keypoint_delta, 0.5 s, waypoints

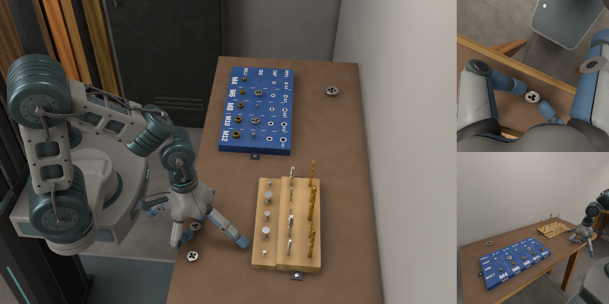R -92 992 723, 10 99 -5, 44 0 90, 35, tips 0 -27 127, 124 0 138, 0 27 127, -124 0 138. Base. Camera 980, -1 71 70, 100 2 0

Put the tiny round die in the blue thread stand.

R500502500506500512494500488t500508500i500500500m500493500r500500500
